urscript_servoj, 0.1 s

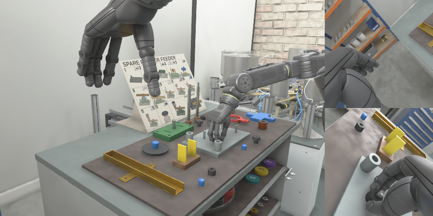R joints 78 47 -94 111 92 -44 -21, 443 -58 38, -1 5 -100, 17 98 5, 16, tips 13 25 105, 20 53 106, 5 54 105, -8 35 47, -19 35 42. L joints 59 131 -38 121 120 -65 3, 300 454 324, 0 0 -100, -100 0 0, 81, tips 13 10 103, 18 -89 104, 3 -90 105, -11 -90 102, -24 -88 86. Torso joints 712. Base. Camera 29 688 397, 64 -71 -29, -75 -67 0
servoj([1.3547, 0.8180, -1.6347, 1.9426, 1.6025, -0.7620, -0.3748]) # right
rq_move(205) # right
set_thumb([0.013, 0.025, 0.105]) # right
set_index([0.020, 0.053, 0.106]) # right
set_middle([0.005, 0.054, 0.105]) # right
set_ring([-0.008, 0.035, 0.047]) # right
set_little([-0.019, 0.035, 0.042]) # right
servoj([1.0369, 2.2921, -0.6675, 2.1167, 2.0952, -1.1307, 0.0451]) # left
rq_move(0) # left
set_thumb([0.013, 0.010, 0.103]) # left
set_index([0.018, -0.089, 0.104]) # left
set_middle([0.003, -0.090, 0.105]) # left
set_ring([-0.011, -0.090, 0.102]) # left
set_little([-0.024, -0.088, 0.086]) # left
set_torso([0.712])
set_base([0.000, 0.000, 0.0000])

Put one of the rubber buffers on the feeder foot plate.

rq_move(196) # right
set_thumb([0.013, 0.024, 0.105]) # right
set_index([0.020, 0.055, 0.105]) # right
set_middle([0.005, 0.056, 0.105]) # right
set_ring([-0.008, 0.034, 0.047]) # right
set_little([-0.018, 0.035, 0.042]) # right
set_base([0.000, 0.000, 0.0001])
